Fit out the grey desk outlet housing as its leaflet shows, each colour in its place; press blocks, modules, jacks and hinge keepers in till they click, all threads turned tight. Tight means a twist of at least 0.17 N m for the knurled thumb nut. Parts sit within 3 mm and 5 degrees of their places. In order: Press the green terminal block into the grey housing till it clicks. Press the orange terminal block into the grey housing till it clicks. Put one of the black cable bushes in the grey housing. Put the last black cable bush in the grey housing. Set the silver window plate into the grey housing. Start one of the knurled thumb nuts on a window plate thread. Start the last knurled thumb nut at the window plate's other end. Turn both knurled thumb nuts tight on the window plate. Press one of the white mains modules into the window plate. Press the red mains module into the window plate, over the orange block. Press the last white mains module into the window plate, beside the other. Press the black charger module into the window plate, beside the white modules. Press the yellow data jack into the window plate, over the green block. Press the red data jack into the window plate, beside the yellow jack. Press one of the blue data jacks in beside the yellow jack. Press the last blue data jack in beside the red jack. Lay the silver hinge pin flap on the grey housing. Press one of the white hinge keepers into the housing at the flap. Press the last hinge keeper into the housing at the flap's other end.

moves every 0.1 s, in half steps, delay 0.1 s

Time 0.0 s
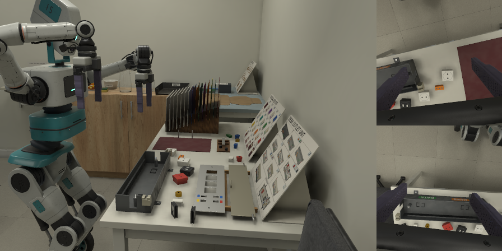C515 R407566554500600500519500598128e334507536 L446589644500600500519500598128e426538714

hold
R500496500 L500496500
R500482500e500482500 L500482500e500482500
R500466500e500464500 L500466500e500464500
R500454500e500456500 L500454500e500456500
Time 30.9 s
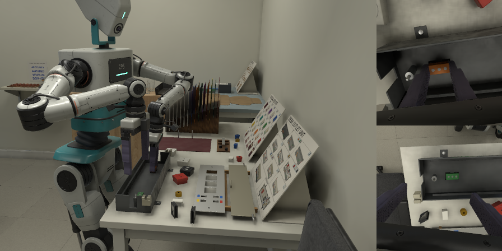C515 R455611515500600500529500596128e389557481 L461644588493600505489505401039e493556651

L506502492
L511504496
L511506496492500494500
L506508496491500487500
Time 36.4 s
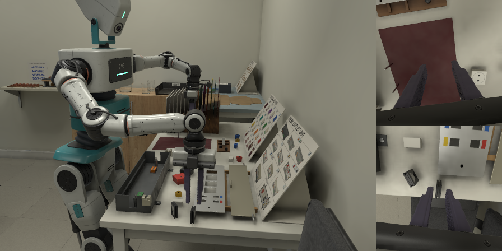C515 R503631490500600500598500482025e428569499 L505613669500600500489500401050e468537734

R497532492500494500500
R498536495
R499532497
R500520500
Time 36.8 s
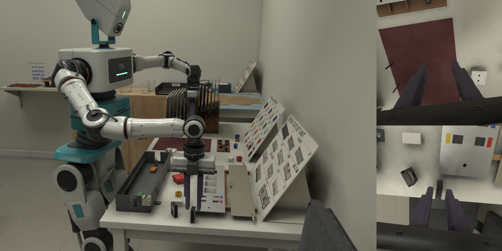C515 R502637489500600500599500484025e428571500 L505613669500600500490500401050e468537734

R500508500
R500502500
R500500500500498500475
hold
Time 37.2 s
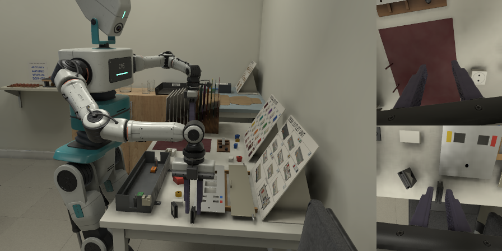C515 R502639489500600500599500484025e428571500 L505613669500600500490500401050e468537734

hold
hold
hold
hold
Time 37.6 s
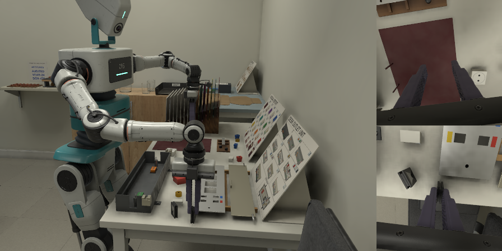C515 R502639489500600500599500485011e428571500 L505613669500600500489500401050e468537734

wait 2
R500466500
R497432501500502500500
R492412503499508502500e495478487
R480412504501516503500e492482485
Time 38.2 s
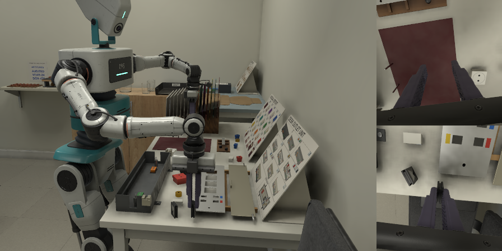C515 R502630489500600500599500484011e427567497 L505613669500600500489500401050e468537734

R458430509503534504500e474488476
R438454513505552504500e452486466 L500500500
R430476517506560505500e443482462
R429490519505562507500e439480464
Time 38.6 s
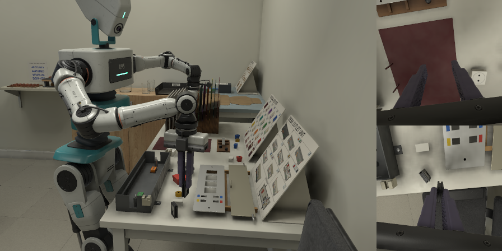C515 R494617491499600501592501461011e421565493 L505613669500600500489500401050e468537734

R429500519505560509500e440482469
R427502518506560510500
R427502518505562509500
R430502517505562509500
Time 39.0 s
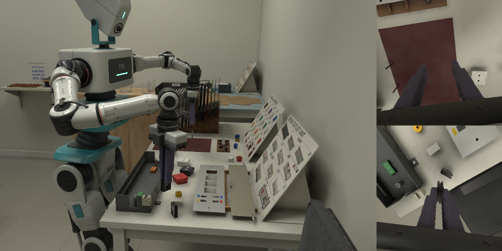C515 R478615495496600505565507424011e408562486 L505613669500600500490500401050e468537734

R430504517504560511500
R430506517502560510500
R432510516502558510500
R439516515502552510500
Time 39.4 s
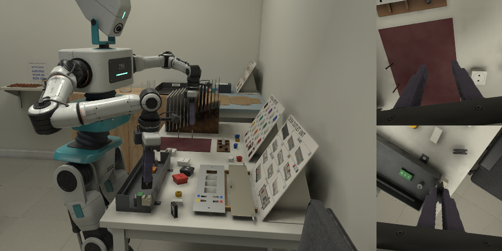C515 R461616499493599510518511402011e390559482 L505613669500600500489500401050e468537734

R456526512501538507500
R472530507500522504500
R488518503501510503500
R497506501
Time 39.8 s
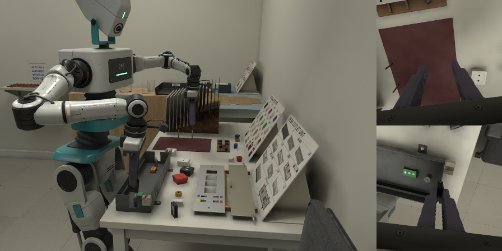C515 R453621501491599512493511401011e385557481 L505613669500600500490500401050e468537734

hold
R500500500
R500500500
R500506500
R501512498
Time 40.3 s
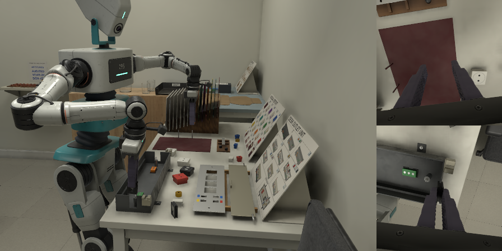C515 R452622501491599513492512401011e384557481 L505613669500600500490500401050e468537734

R500512500
R499508502
R500504504
R500504509
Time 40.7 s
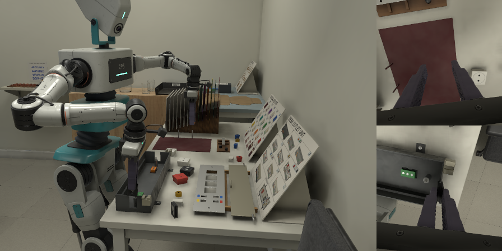C515 R452624501491599512492512401011e384557481 L505613669500600500489500401050e468537734

R503504508
R505502504
R507502503
R510502503498500499500
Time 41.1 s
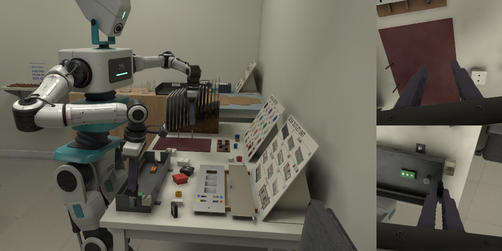C515 R453624501490599512492511401011e385558481 L505613669500600500489500401050e468537734

R506502505494506495500
R504502506490510489500
R500508504487504485500
R496512503487498485500
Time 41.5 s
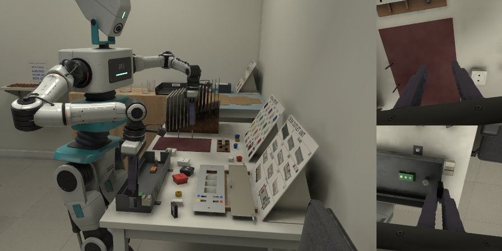C515 R452625502494600505488504401011e384558481 L505613669500600500489500401050e468537734

R497508501492498489500
hold
hold
R500520500
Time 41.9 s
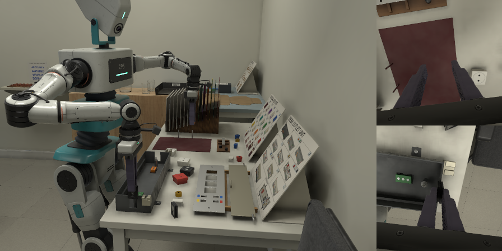C515 R452626502500600500489500401011e380555481 L505613669500600500490500401050e468537734

R500542500
R502546501
R500538500
R500520500
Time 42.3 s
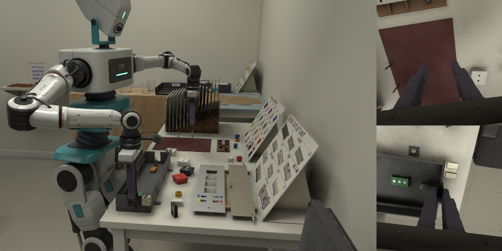C515 R452634502500600500489500401011e380557481 L505613669500600500489500401050e468537734

R500506500
hold
hold
R500504500500500500511
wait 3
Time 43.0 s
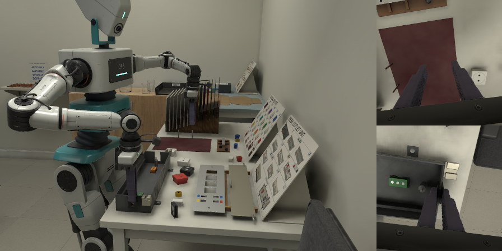C515 R452635502500600500489500401011e380558482 L505613669500600500490500401050e468537734

hold
hold
hold
hold
R500480500
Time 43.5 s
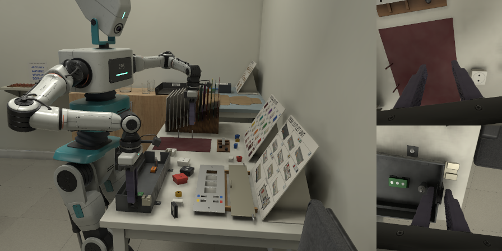C515 R452636502500600500489500401022e380558482 L505613669500600500490500401050e468537734

R504458500500504500500
R526448497500522500500
R549452490500544500503
R568470488502560501500
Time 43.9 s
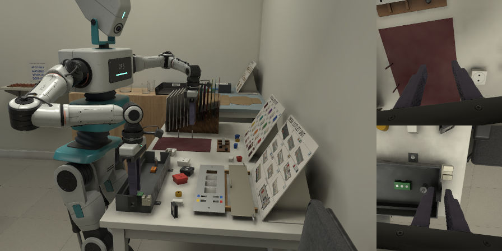C515 R456627502501600500478500403022e382557481 L505613669500600500490500401050e468537734

R579486487500570500500
R584498487499574502500
R585504485499572502500
R579512487498568499500
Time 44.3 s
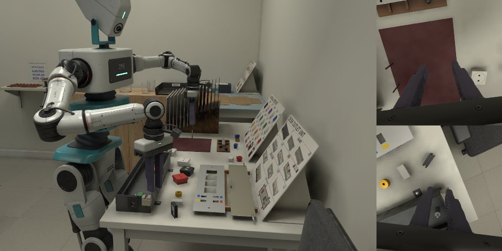C515 R473624499499600501431500427025e398566485 L505613669500600500490500401050e468537734

R570522489496562498500
R549530490498544499500
R528532493498524499500
R511522496
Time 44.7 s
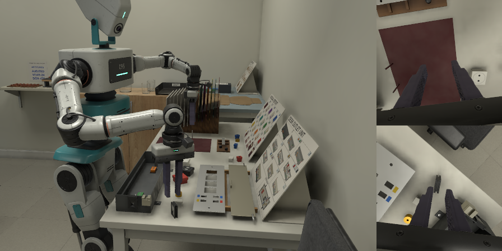C515 R486629497499600501408499460025e412571491 L505613669500600500489500401050e468537734

R503508499499502497500
hold
hold
R498520499500498500500
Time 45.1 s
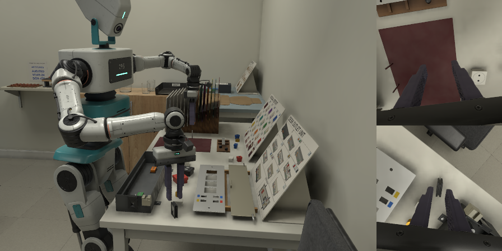C515 R487631497500600500407500462025e413572492 L505613669500600500489500401050e468537734

R500538500500496500500
R499538502
R500528500
R500518500
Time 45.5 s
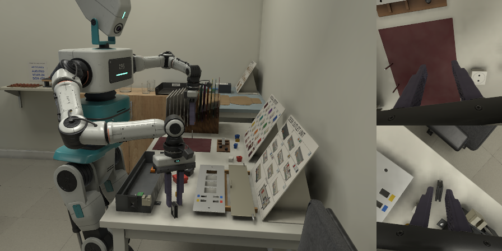C515 R487638497500600500408500460025e412574493 L505613669500600500490500401050e468537734

hold
hold
R500500500498500499475
hold
